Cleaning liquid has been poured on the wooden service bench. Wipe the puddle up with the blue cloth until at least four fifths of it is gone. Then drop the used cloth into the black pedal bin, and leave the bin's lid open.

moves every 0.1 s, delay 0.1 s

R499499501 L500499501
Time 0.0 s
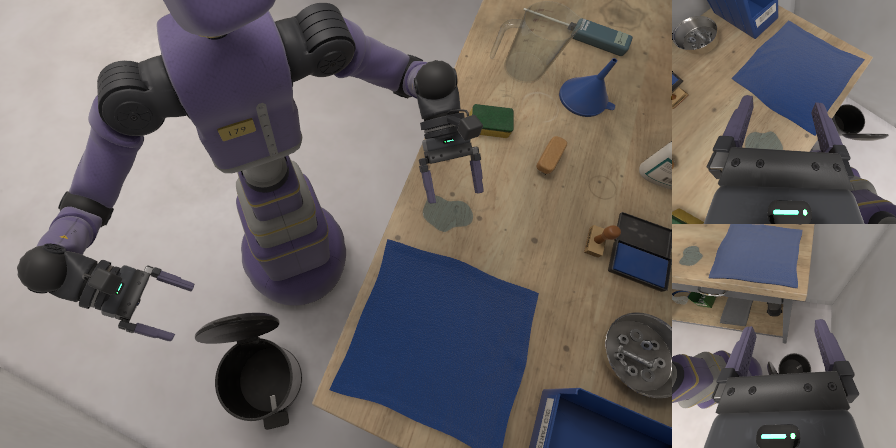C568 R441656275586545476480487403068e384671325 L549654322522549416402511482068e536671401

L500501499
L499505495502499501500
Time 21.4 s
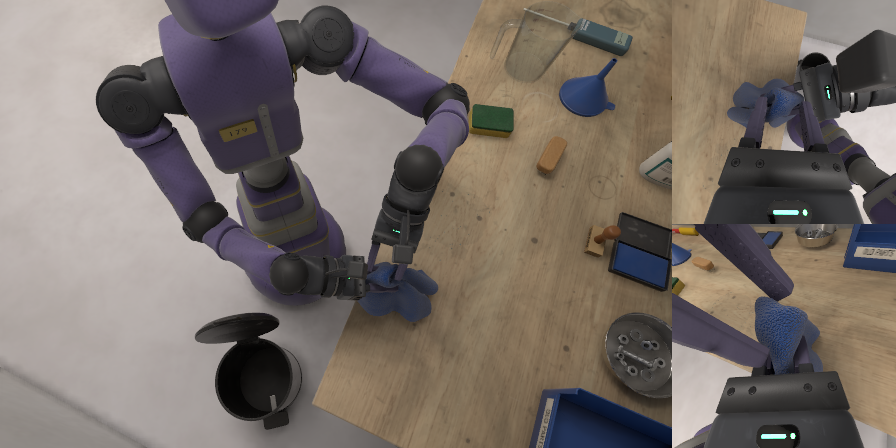C568 R525675292595531502502500400017e436678322 L518662292480579442405500532037e547650366

hold
L499499502500499500504
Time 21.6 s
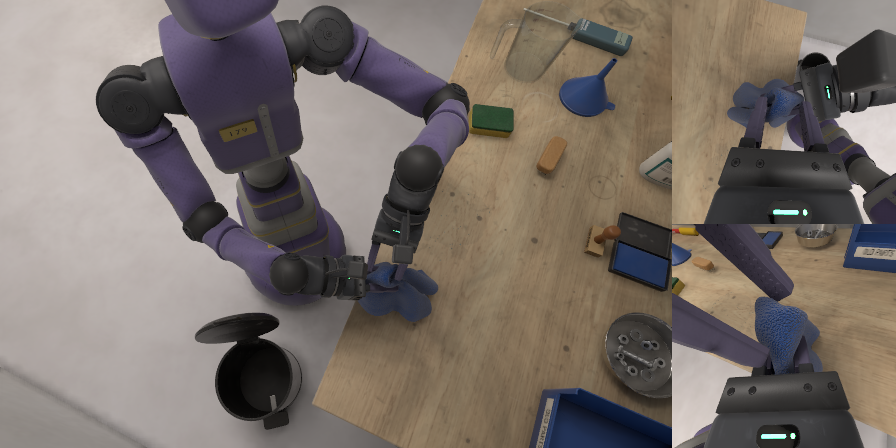C568 R525675292595531502502500400017e436678322 L519662292480579442405500532037e547650366

L500496505499497500500
R497499501500500500500 L502492509498495500513
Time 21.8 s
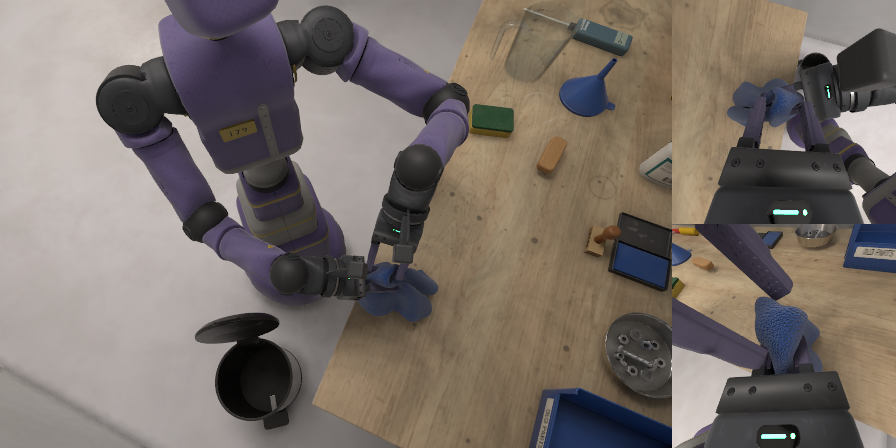C568 R525675292595531502502500400017e436678322 L519662292480579441405500531041e547650366

R494499499501502501500 L504487514498491500500
R489499496501504502500 L506484518497488500511
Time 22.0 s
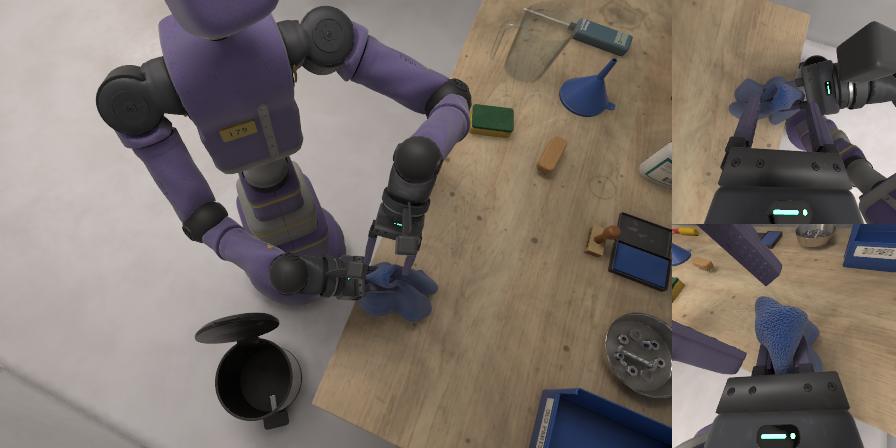C568 R525675292595531501501501400017e436678322 L520660294483578439404500526052e548649368

R482499492503507503500 L507482520497488500500
R476500488504510504500e491504502 L506484518497489501504
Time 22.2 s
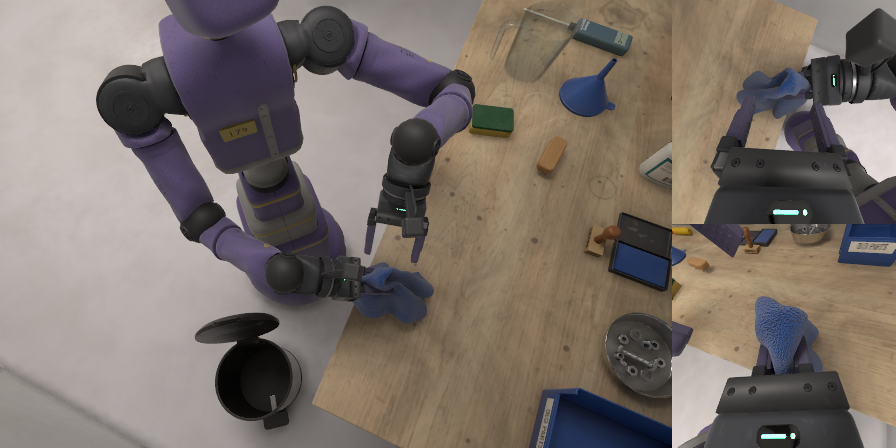C568 R522675290594533498497502400017e435679322 L522656299489576436401501517063e549648371

R471501485505513506500e490505503 L504489513498492501500
R468501483506515507500 L502493508499495500500
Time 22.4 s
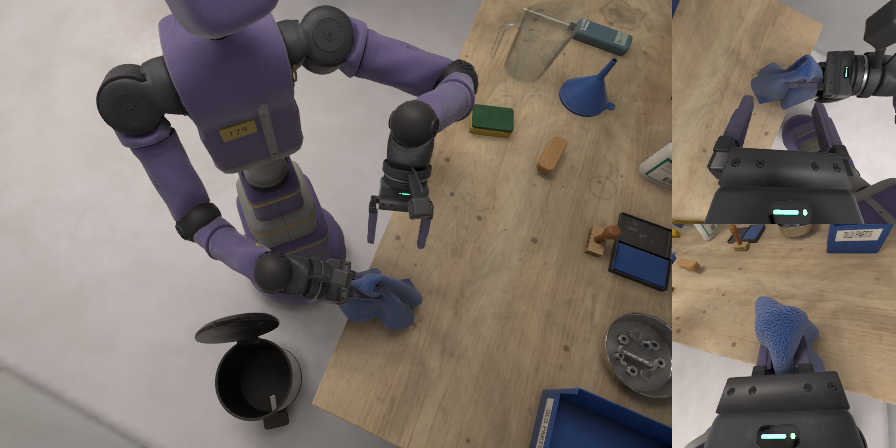C568 R517675287593537491489505401017e432680323 L523653302494574434400500509067e551646374

R467501482506516507500
R467500482506516507500
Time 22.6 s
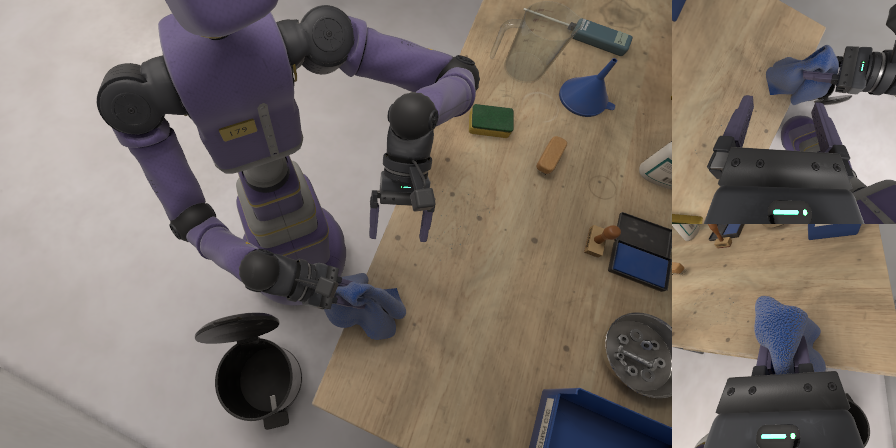C568 R510676283589542483477508403017e429681323 L524652303496574433400500506067e551645376

R466501483506516507500
R465501483506516507500
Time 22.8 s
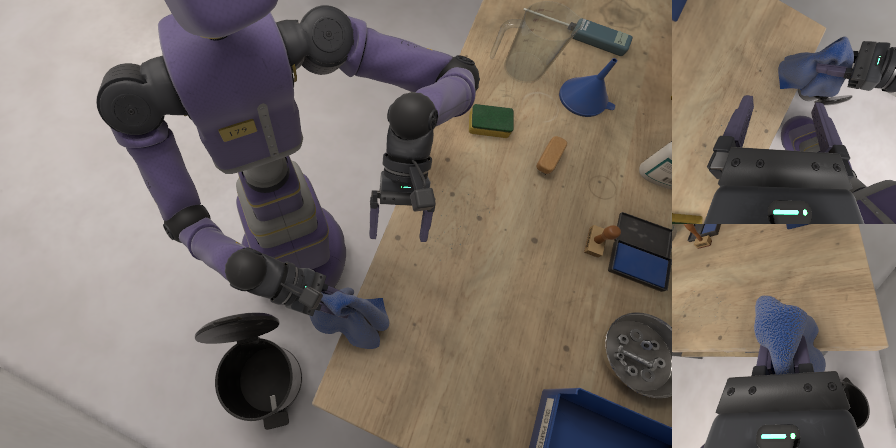C568 R503676279584548475466511407017e426681323 L524652303496574433400500506067e551645376

R465502483506517507500
R463505484506517507500
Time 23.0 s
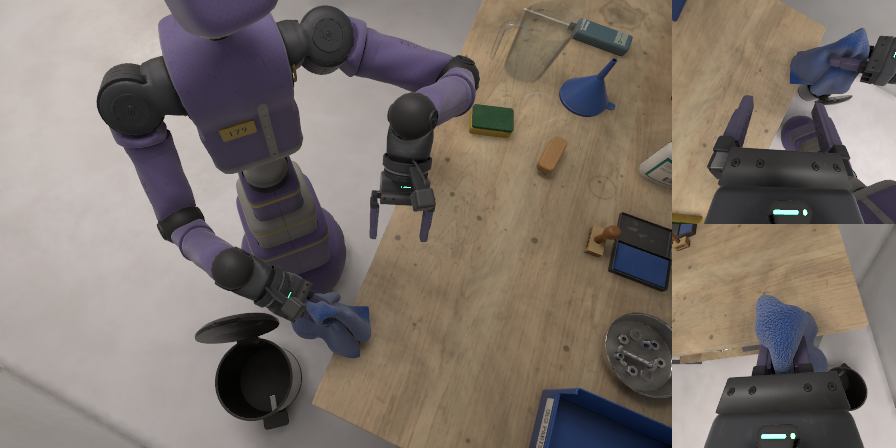C568 R496676275578553468455513412017e423682322 L524652303496574433400500506067e551645376

R460508485507516507500e490501501
R457511485507516507500
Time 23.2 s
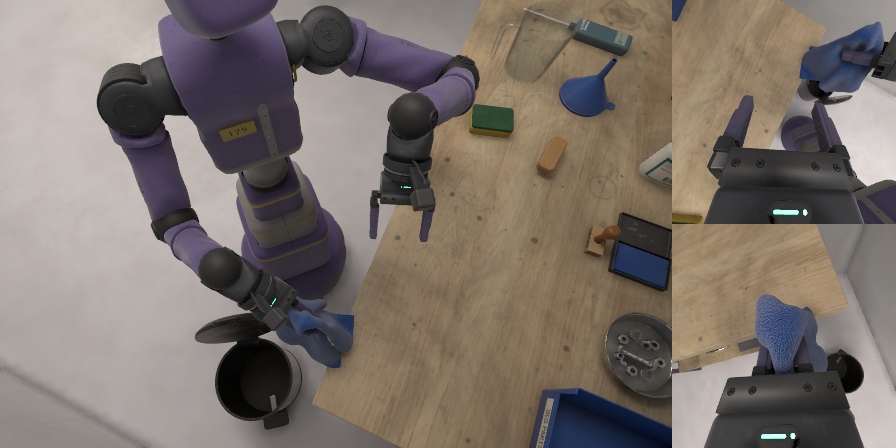C568 R488678272571559461444514418017e421682322 L524652303496574433400500506067e551645376

R454515486506517507500
R451518487506517507500
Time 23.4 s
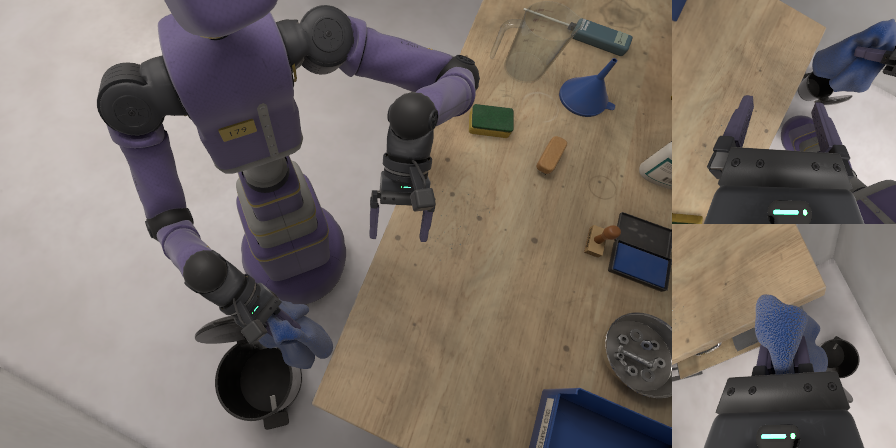C568 R478681269563564456434515426017e418682323 L524652303496574433400500506067e551645376

R450518488506517508500
R450519488506516508500
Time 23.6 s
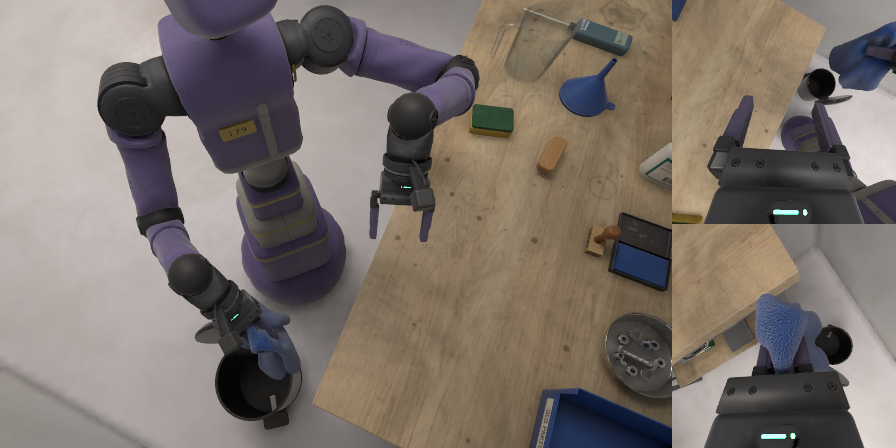C568 R468685266554569452425514435017e413683324 L523652303496574433400500506067e551645376

R451519488506516507500e486500504
R452520489506516507500
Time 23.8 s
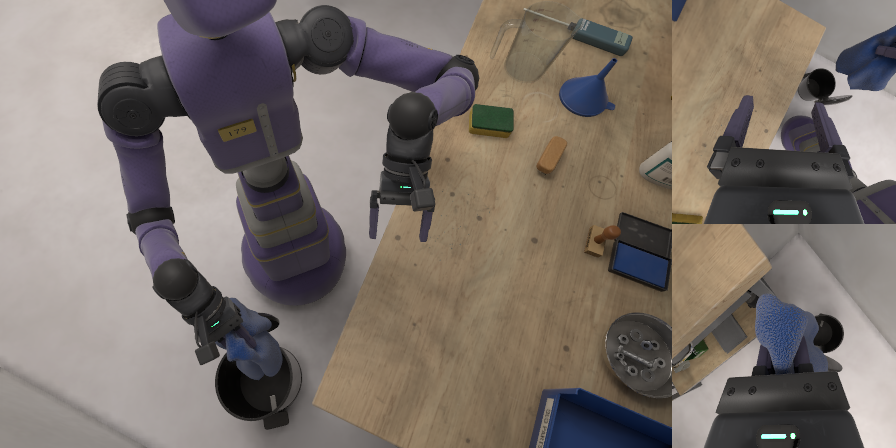C568 R457689263545574450418512444017e408683325 L523652303496574433400500506067e551645376

R456523491506516507500
R463528492505514506500
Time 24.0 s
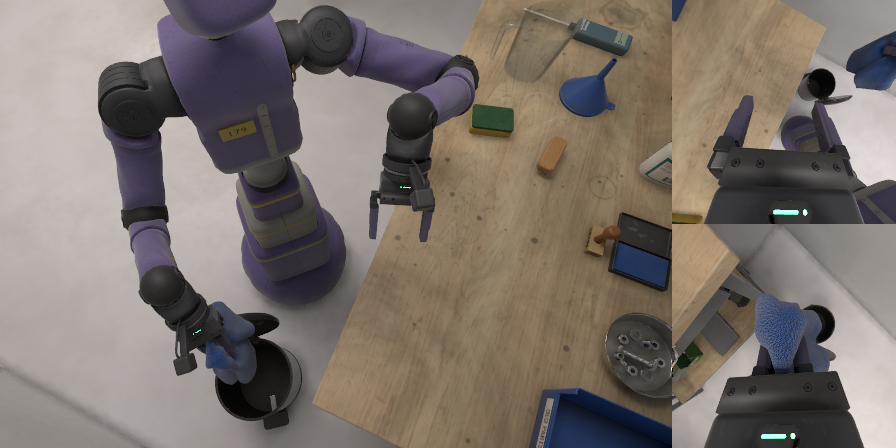C568 R447693260536578449412510454017e405683327 L523652303496574433400500506067e551645376

R472535494504512506500e491500505
R480542496504510505500e493500505
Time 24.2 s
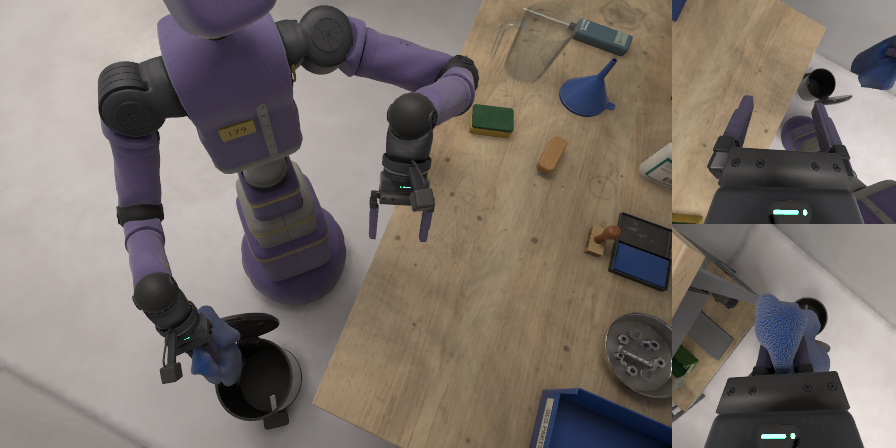C568 R440700258528581449407508463017e402683328 L523652303496574433400500506067e551645376

R488547498503508503500
R492550500502507503500
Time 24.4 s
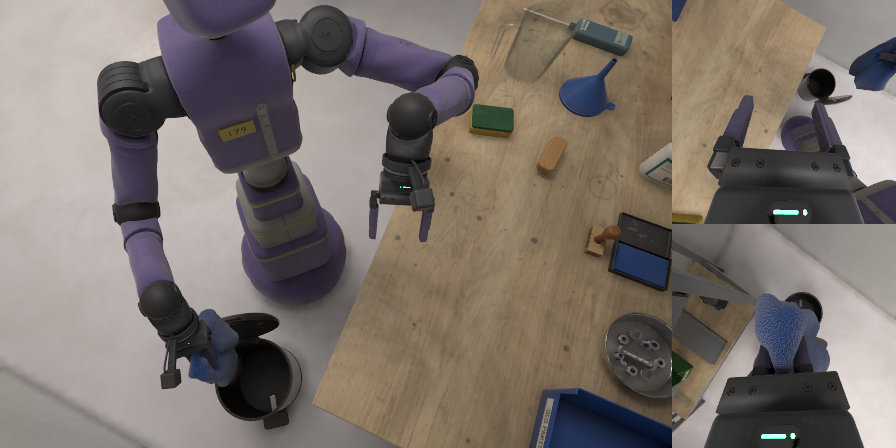C568 R437710257522583449405506469017e400683329 L523652303496574433400500506067e551645376

R495551501502506503500
R495552501502506503500
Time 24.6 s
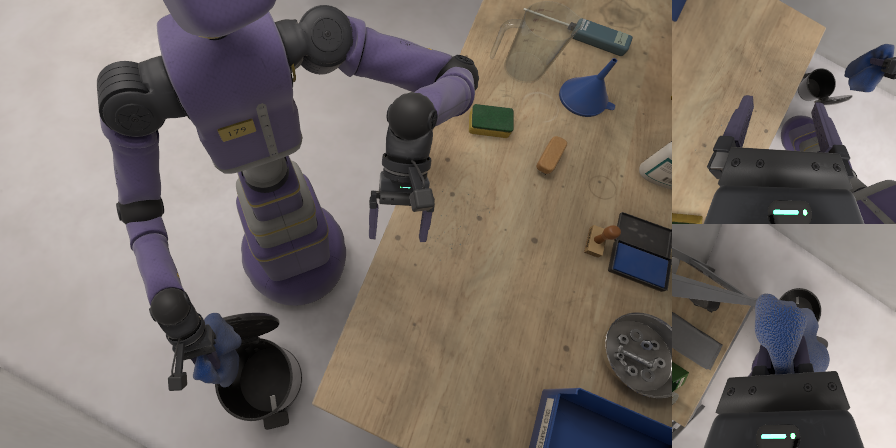C568 R435721257518585450404505474017e401684331 L523652303496574433400500506067e551645376

R496552500502507503500e510499491
R496549500502506502500e507494484
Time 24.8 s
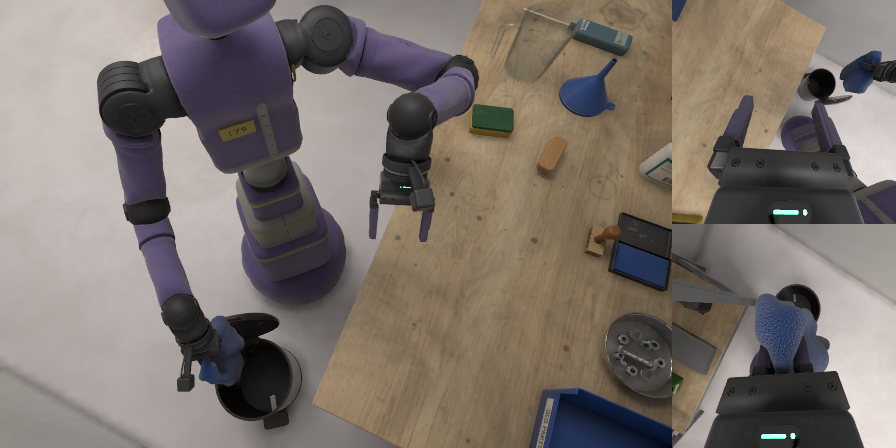C568 R434733257514586451403503478017e404685332 L523652303496574433400500506067e551645376

R494542500502505502500e511493483
R495533501501505502500e516495485
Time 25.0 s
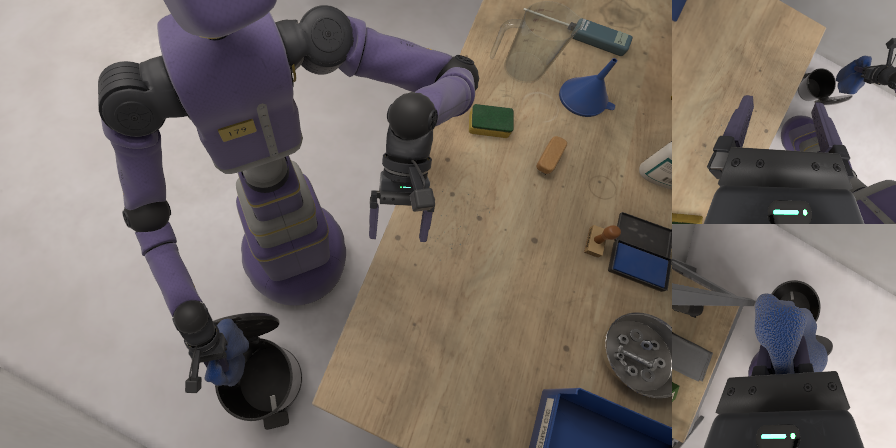C568 R433743256511587451402502481017e405684329 L523652303496574433400500506067e551645376

R497522502e515496488
R498512502501502501500e512497492
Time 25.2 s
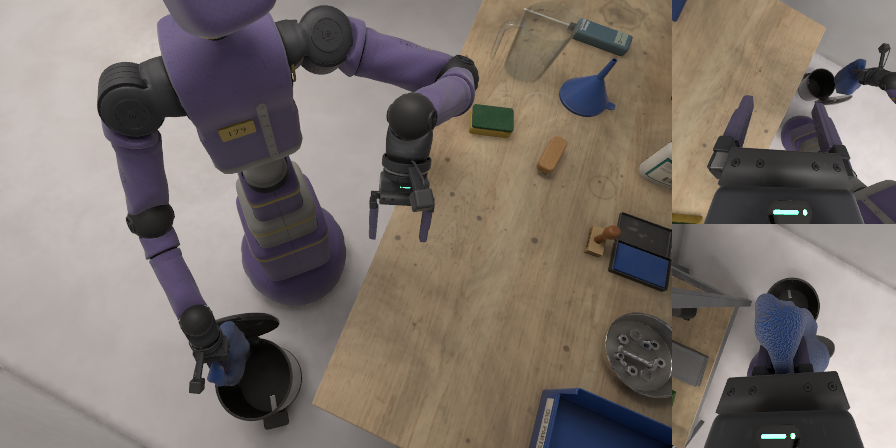C568 R433750256508587452401501484017e408683326 L523652303496574433400500506067e551645376

R499504501e508498495
hold
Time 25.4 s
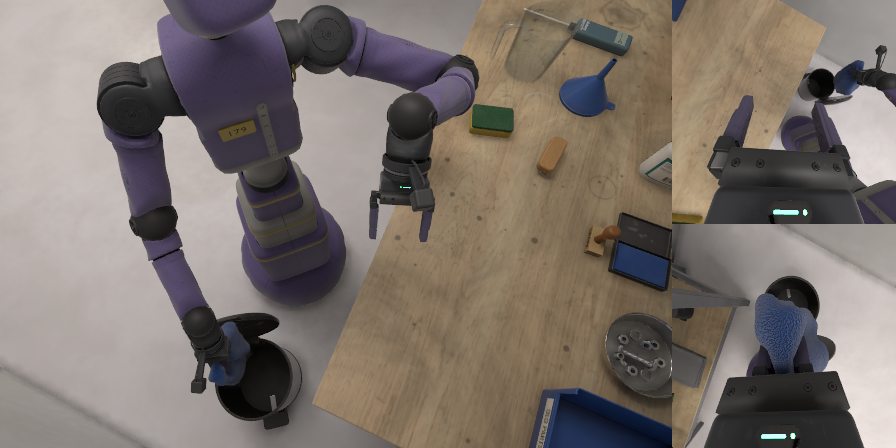C568 R432752257508588452401501485017e410682324 L523652303496574433400500506067e551645376

R499499501
hold
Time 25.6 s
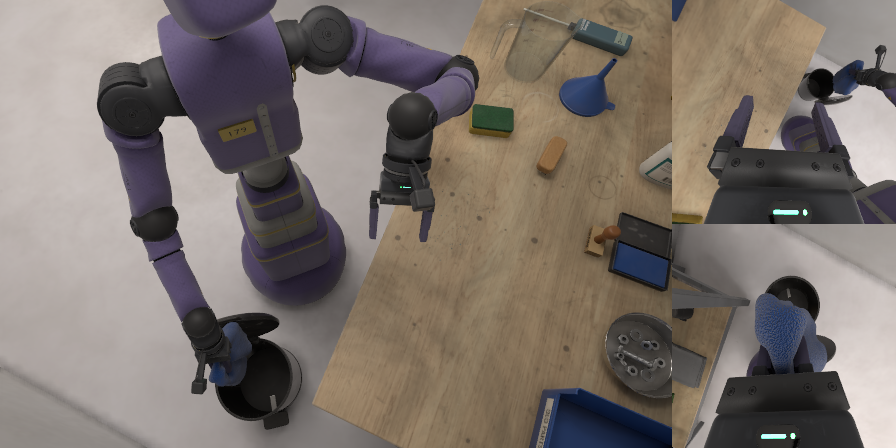C568 R432752256508588452401500485017e410682324 L523652303496574433400500506067e551645376

hold
hold
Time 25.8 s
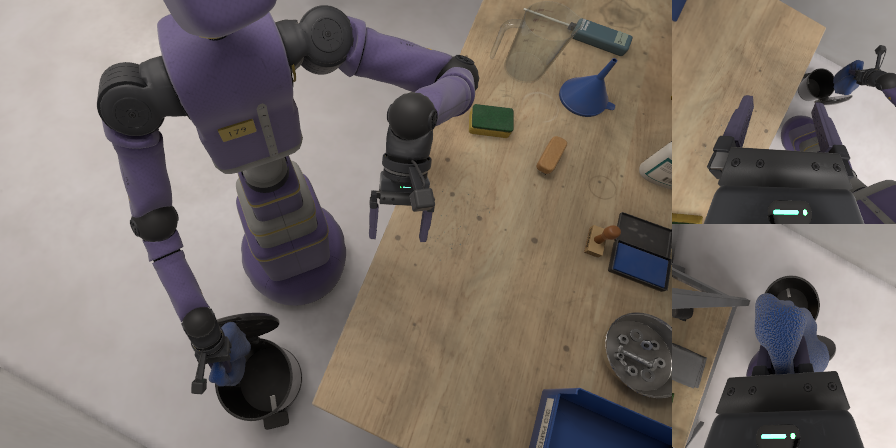C568 R432753256508588452401500485017e410682324 L523652303496574433400500506067e551645376

hold
R500498502
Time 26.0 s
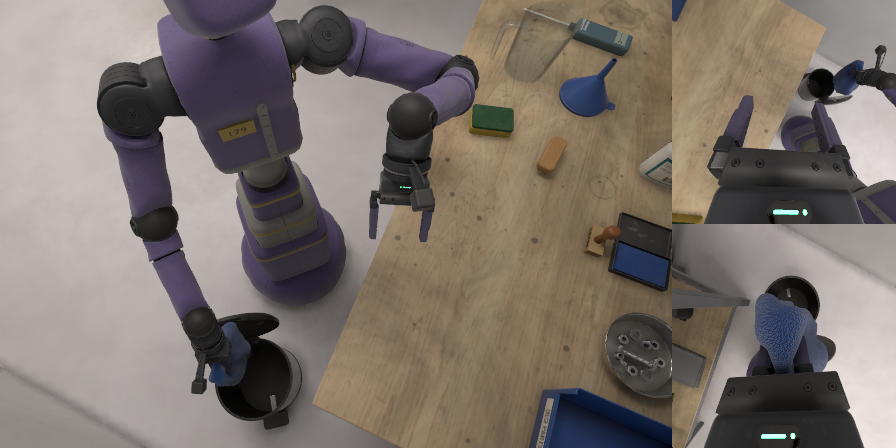C568 R432753256508588452401500485017e410682324 L523652303496574433400500506067e551645376

hold
hold
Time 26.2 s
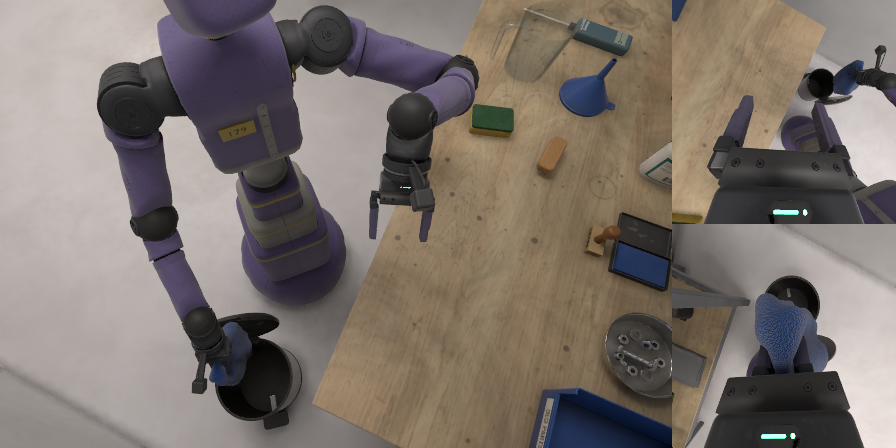C568 R433752257508588452401500484017e410682324 L523652303496574433400500506067e551645376

hold
hold
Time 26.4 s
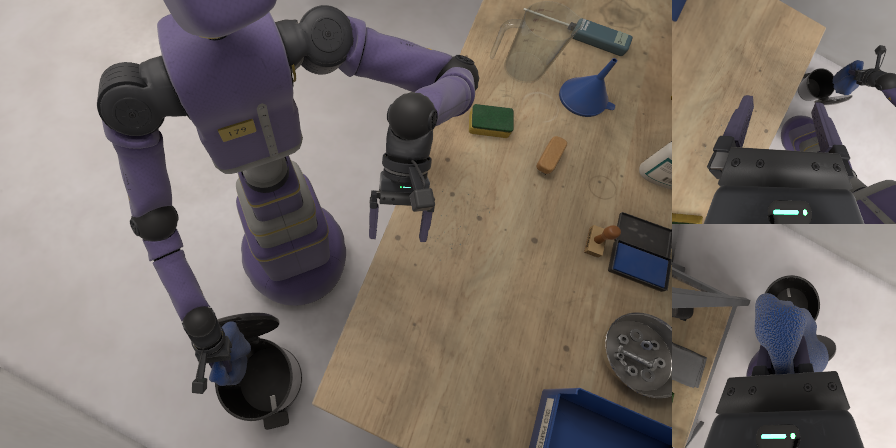C568 R433752257508588452401500484017e410682324 L523652303496574433400500506067e551645376

hold
hold
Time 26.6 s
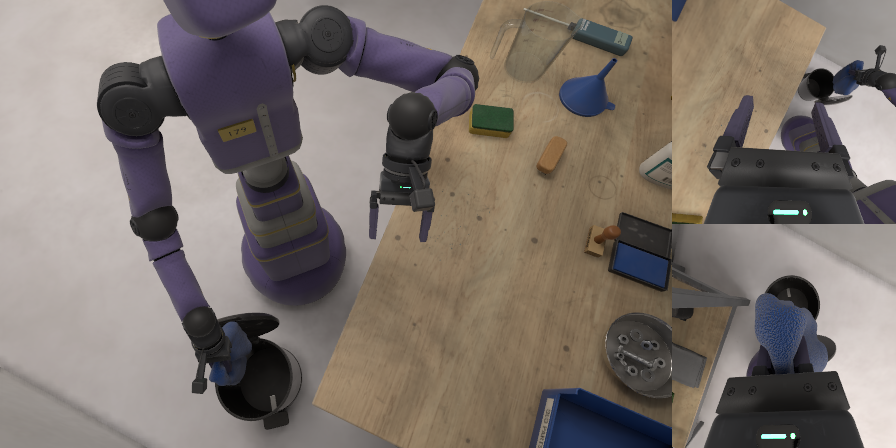C568 R433752257508588452401500484017e410682324 L523652303496574433400500506067e551645376

hold
hold
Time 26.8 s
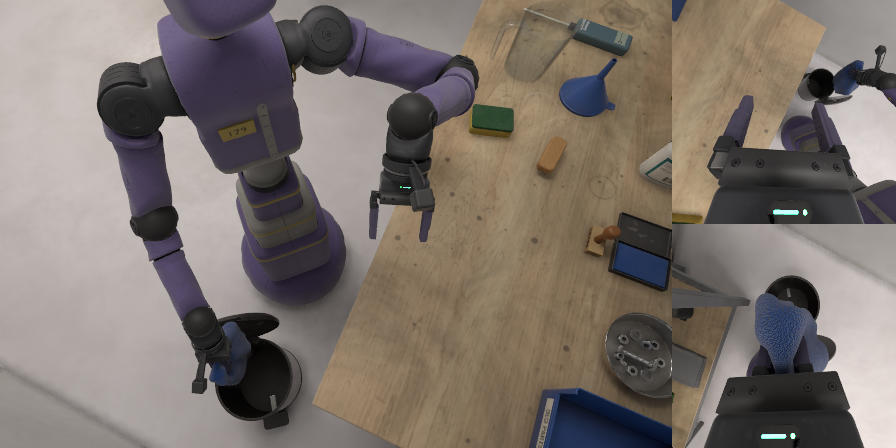C568 R433752257508588452401500484017e410682324 L523652303496574433400500506067e551645376

hold
R499500502 L499501501
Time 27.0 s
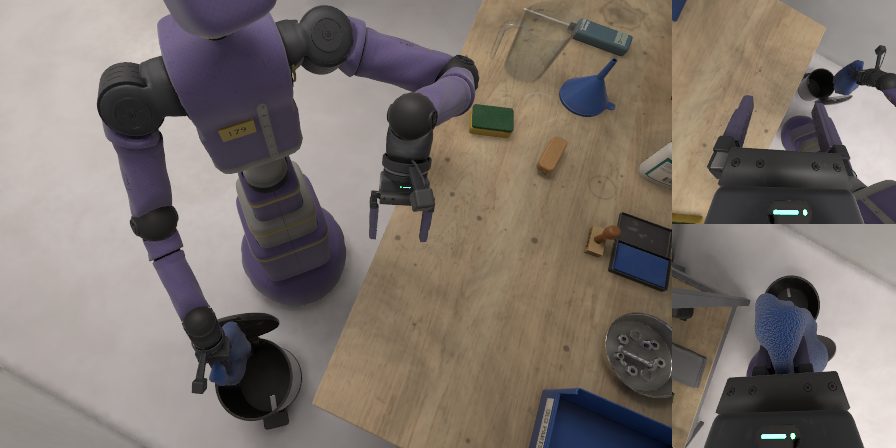C568 R433752257508588452401500484017e410682324 L523652303496574433400500506067e551645376

R499505502e501505497 L499506501e499508497
R499512501e500512497 L499512501e499515496
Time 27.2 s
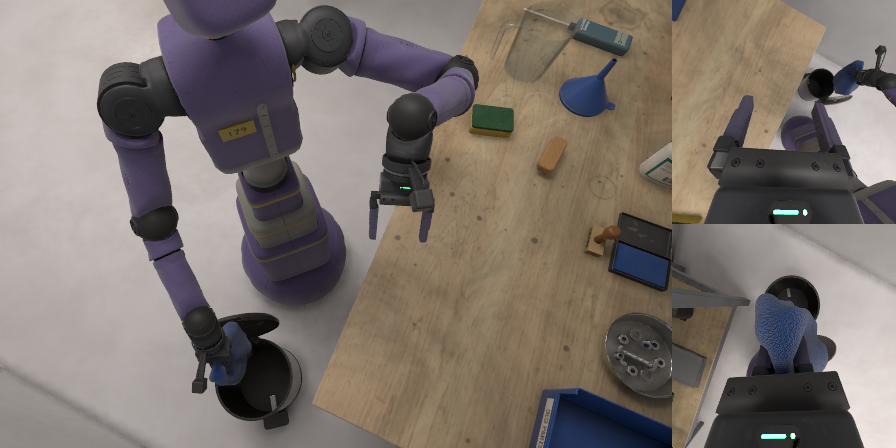C568 R433753257508588452401500484017e410682324 L523652303496574433400500506067e551645376

R499518501e501518497 L499518501e500521496
R500523501e504520496 L499523501e500524497
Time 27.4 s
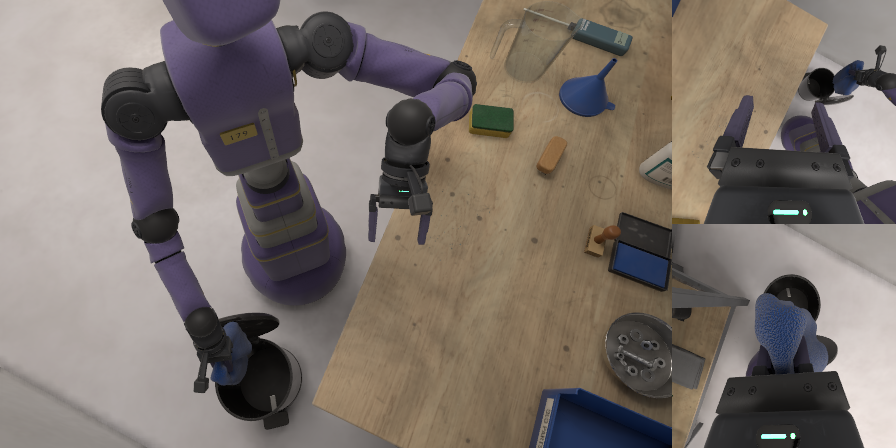C568 R432757257508588452401500485017e410685324 L523656303496574433400500506067e551648376

R500525501e506520495 L500526501e500525499
R499522501e504520496 L500523501e500523498
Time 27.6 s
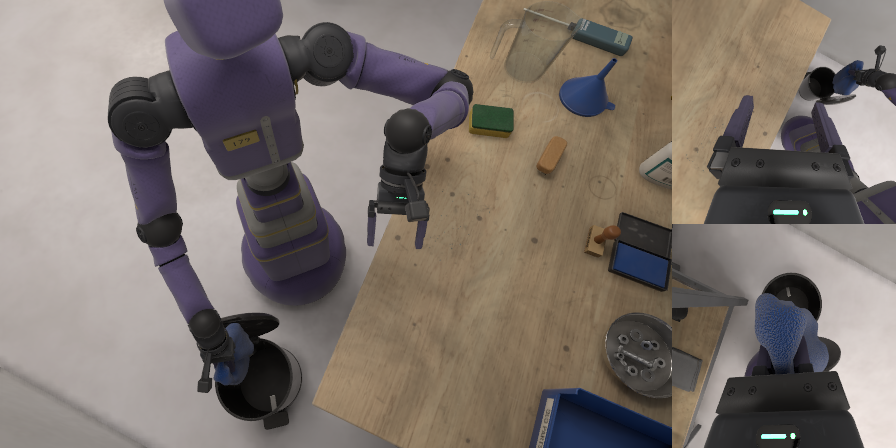C568 R433763257508588453401500485017e410690324 L523662303496574433400500506067e551653375

R499519501e502520498 L499520501e500521496
R499519501e501520498 L499519501500500500500e500521496
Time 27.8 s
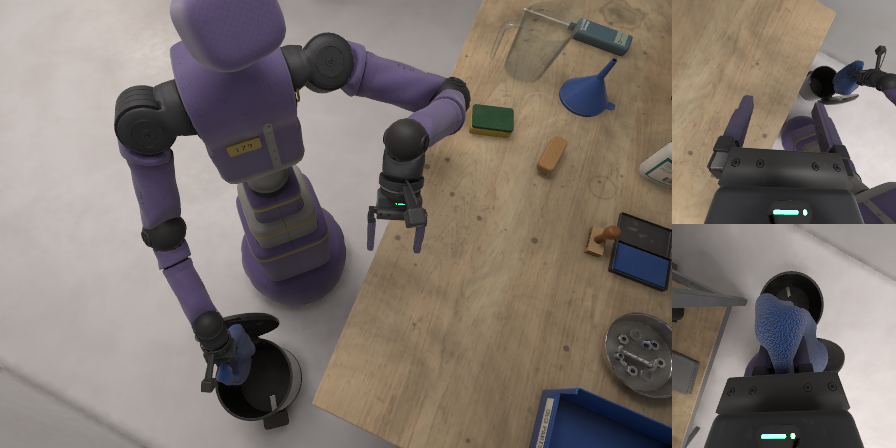C568 R433767257508588452401500485017e410694323 L523667303496574433400500506067e551658376

R499519501e501521498 L499519501e500522496
R499518501e501521498 L499519501e500522496
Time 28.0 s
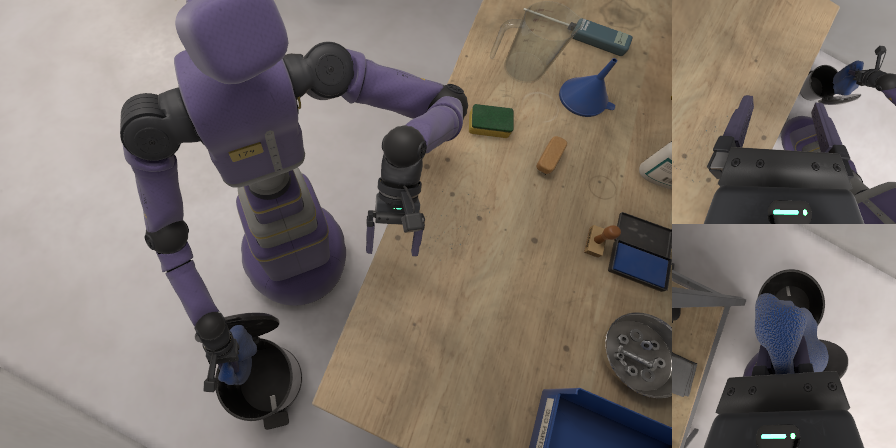C568 R433772257508588452401500485017e410699323 L523671303496574433400500506067e552663375

R499518501e501520498 L500519501e500521496
R499518501e500520497 L500518501e501521496
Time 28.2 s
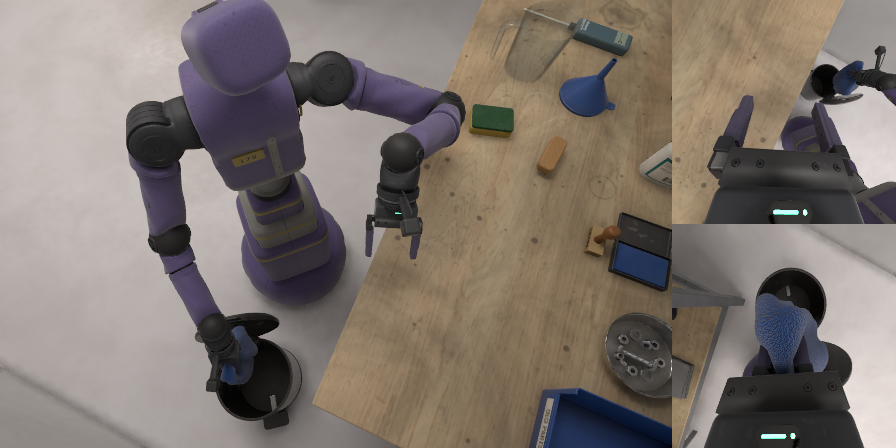C568 R433776257508588453401500485017e409704323 L523676303496574433400500506067e552668375

R499518501e500520497 L499519502e501521496
R499518501e500520498 L499519502e501521496
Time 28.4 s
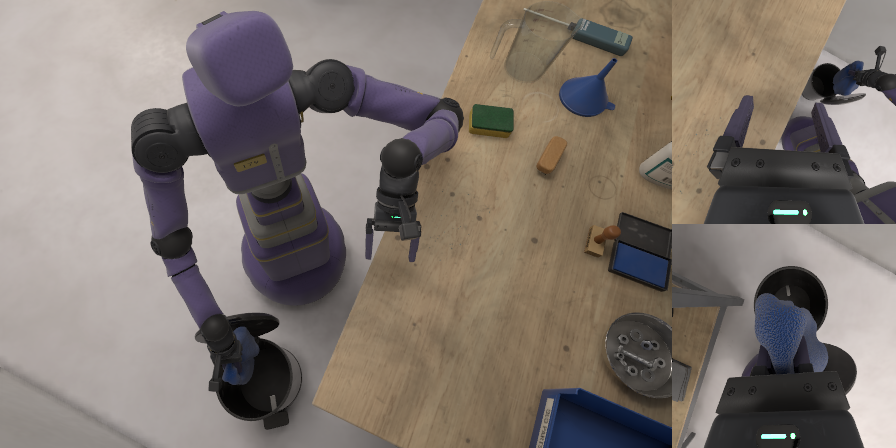C568 R432781257508588452401500485017e409708323 L523680303496574433400500506067e552672375

R500518501e500520497 L499518501e501521496
R500517501e499520497 L499517501e501521495
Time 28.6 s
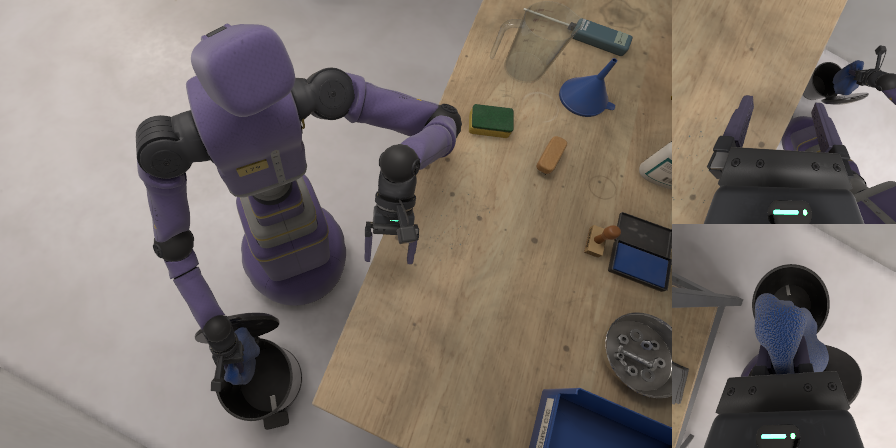C568 R433785257508588452401500484017e408713323 L523684303496574433400500506067e552676375

R499512500e495520499 L499513501e501520493
R499506500e496514499 L499507502e500514494
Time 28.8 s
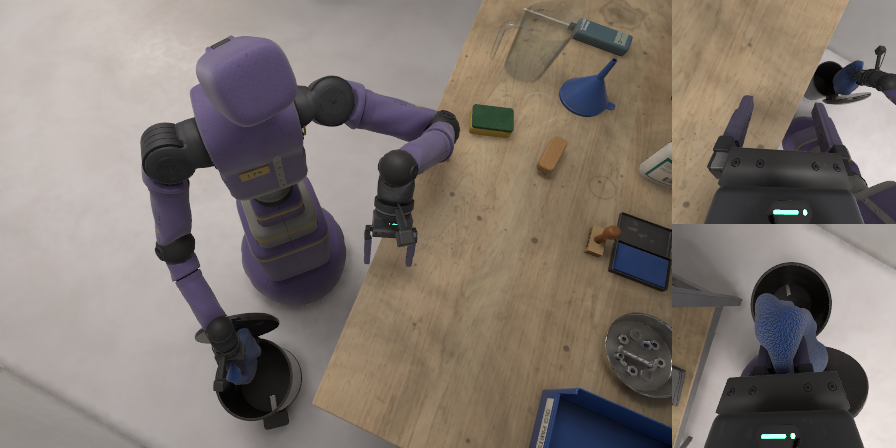C568 R433789257508588452401500484017e407717322 L523688303496574433400500506067e552681374

hold
hold
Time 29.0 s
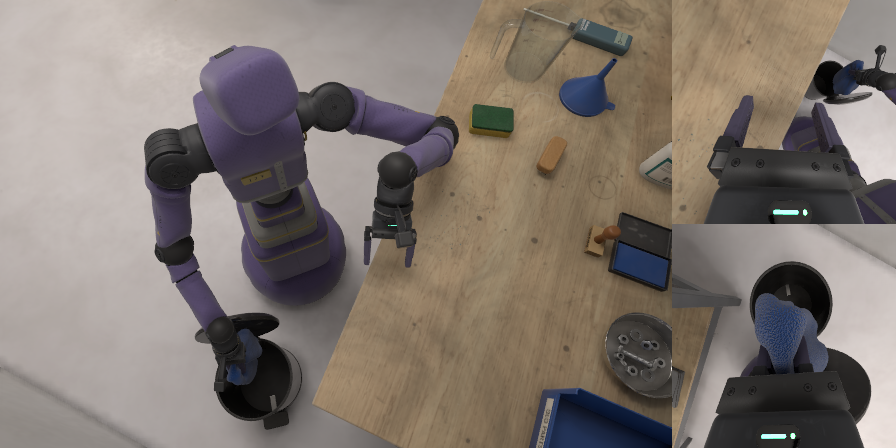C568 R433790257508588452401500485017e405721323 L523689303496574433400500506067e553684373

hold
hold
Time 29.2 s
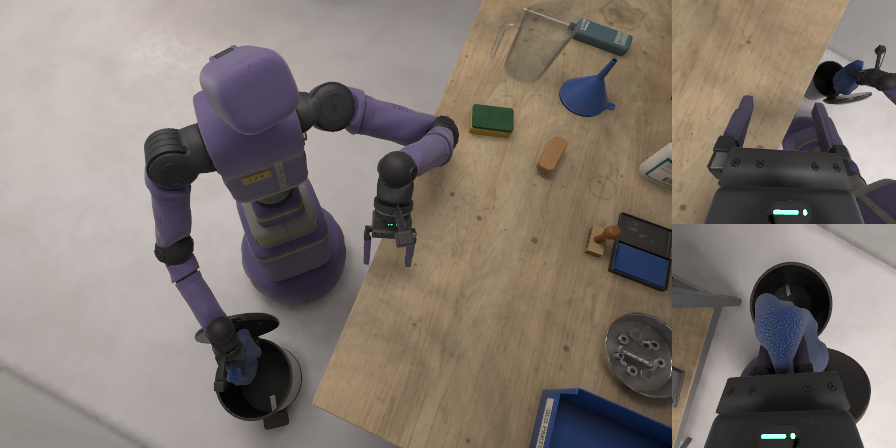C568 R433790257508588452401500485017e405721323 L523689303496574433400500506067e553684373

hold
hold
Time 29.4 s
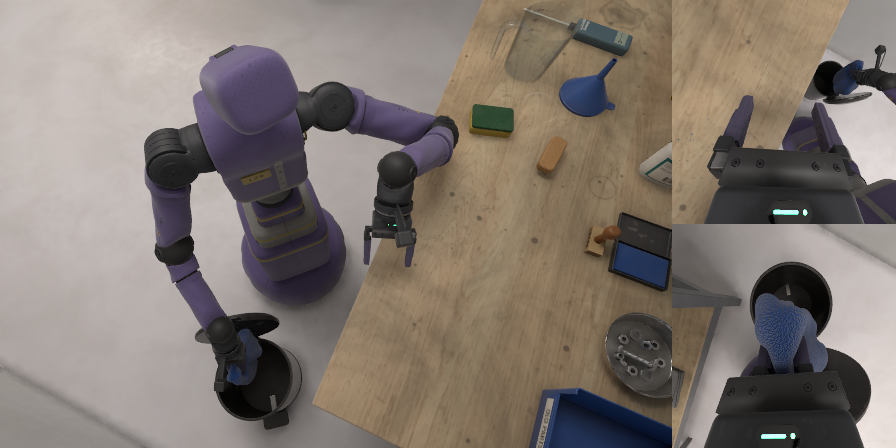C568 R433790257508588452401500485017e405721323 L523689303496574433400500506067e553684373

hold
hold
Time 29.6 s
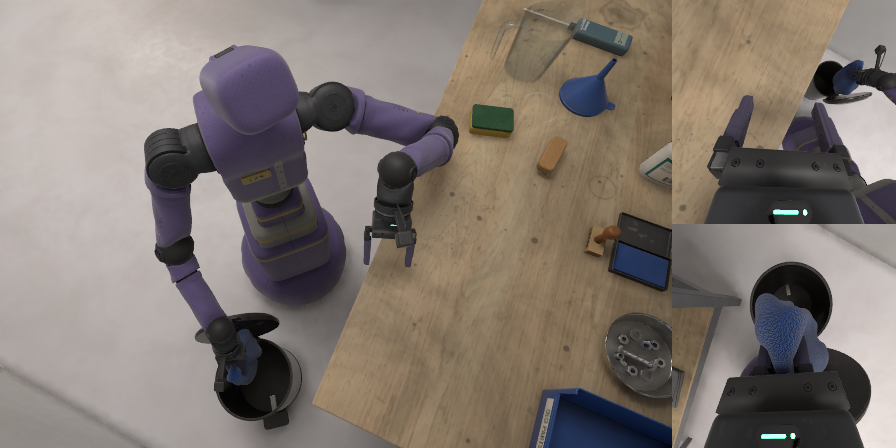C568 R433790257508588452401500485017e406721323 L523689303496574433400500506067e553684373

hold
hold
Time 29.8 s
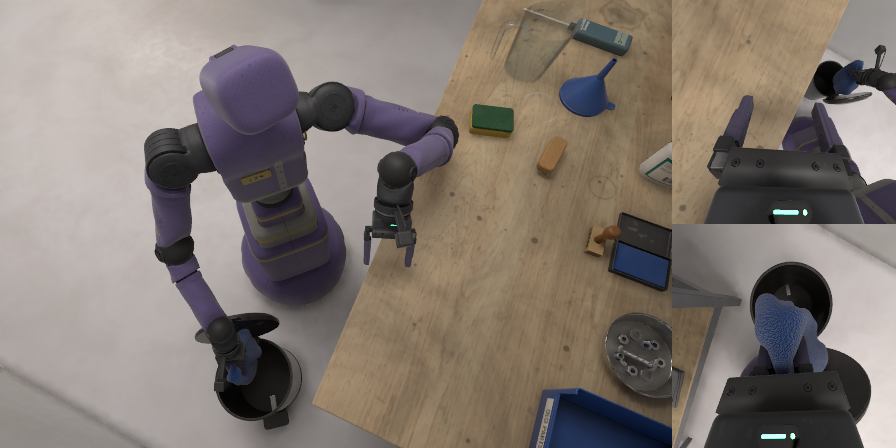C568 R433790257508588452401500484017e406721323 L523689303496574433400500506067e553684373

hold
hold
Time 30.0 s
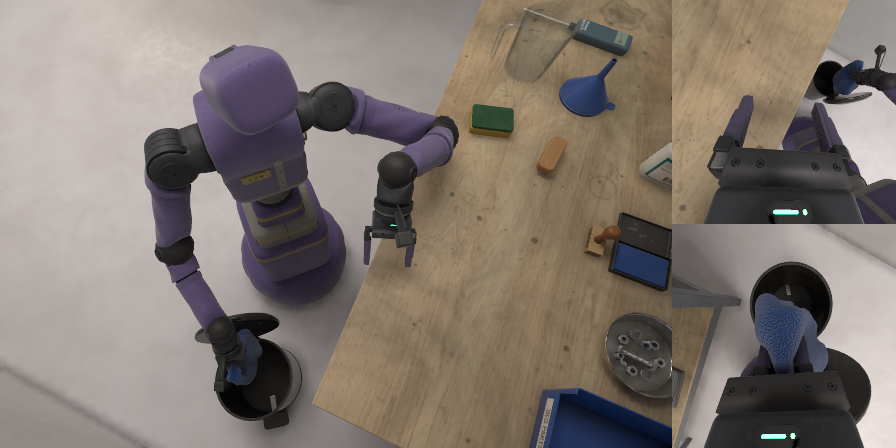C568 R433790257508588452401500484017e406721323 L523689303496574433400500506067e553684373

hold
hold
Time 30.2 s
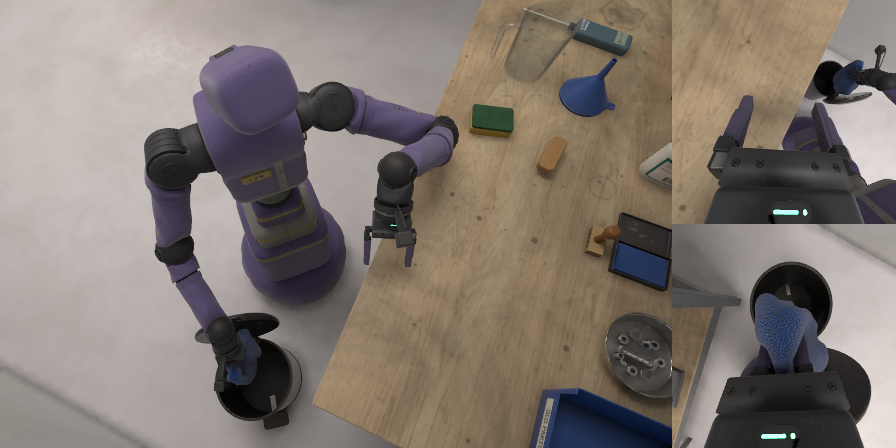C568 R433790257508588452401500484017e406721323 L523689303496574433400500506067e553684373

hold
hold
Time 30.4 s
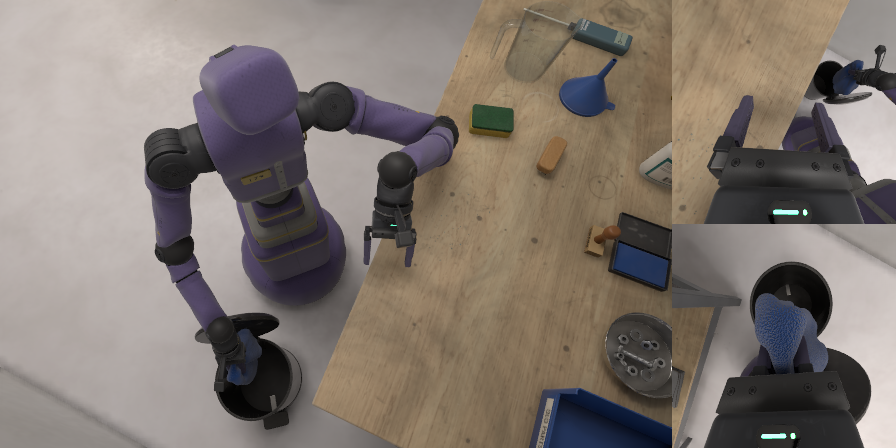C568 R433790257508588452401500484017e406721323 L523689303496574433400500506067e553684373

hold
hold
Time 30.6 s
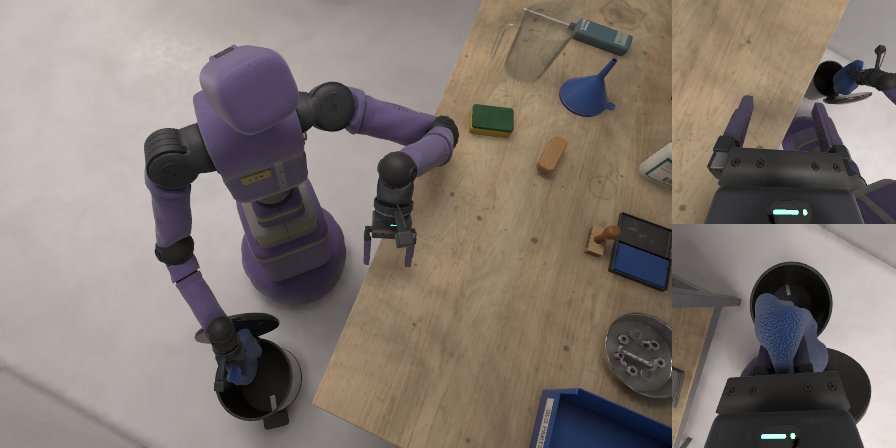C568 R433790257508588452401500484017e406721323 L523689303496574433400500506067e553684373

hold
hold
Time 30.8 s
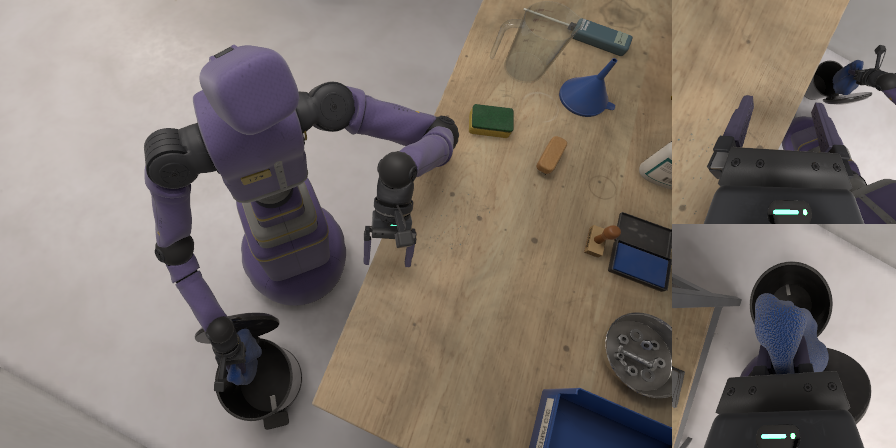C568 R433790257508588452401500484017e406721323 L523689303496574433400500506067e553684373

hold
hold
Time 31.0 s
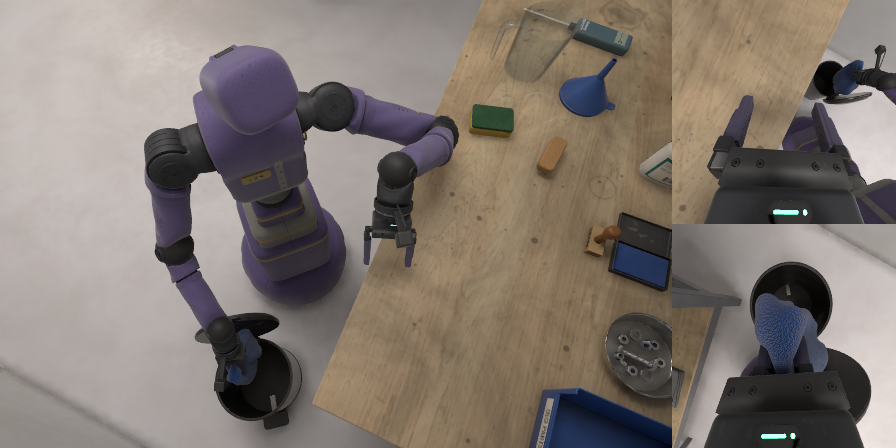C568 R433790257508588452401500484017e406721323 L523689303496574433400500506067e553684373

hold
hold
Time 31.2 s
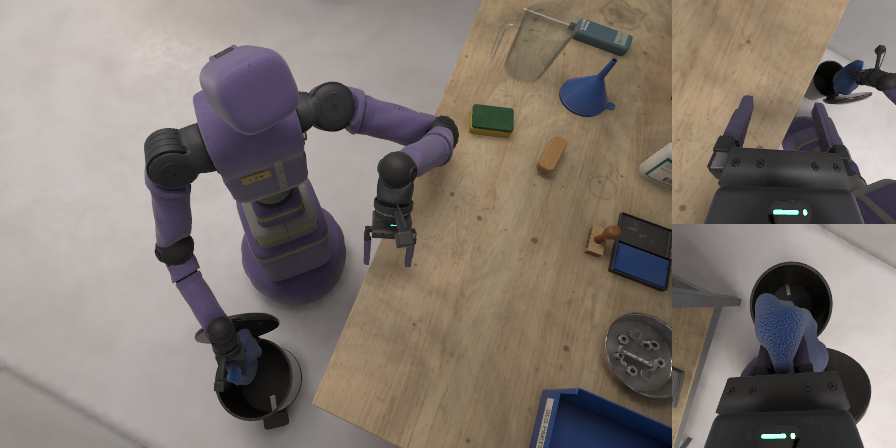C568 R433790257508588452401500484017e406721323 L523689303496574433400500506067e553684373

hold
hold
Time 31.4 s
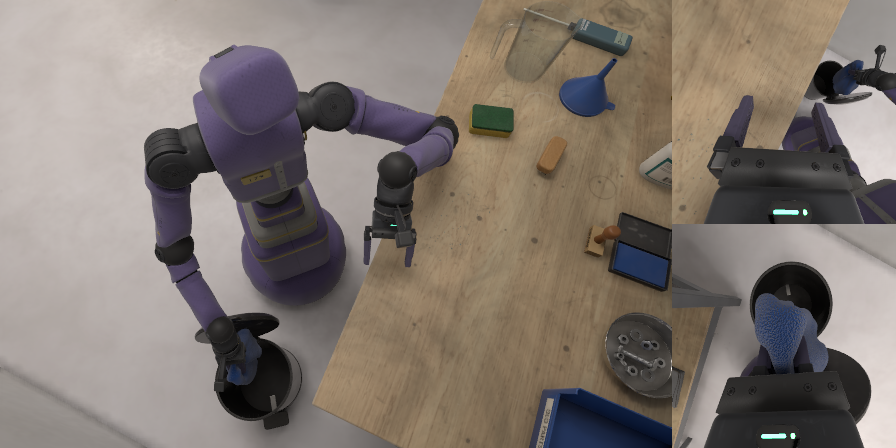C568 R433790257508588452401500484017e406721323 L523689303496574433400500506067e553684373

hold
hold
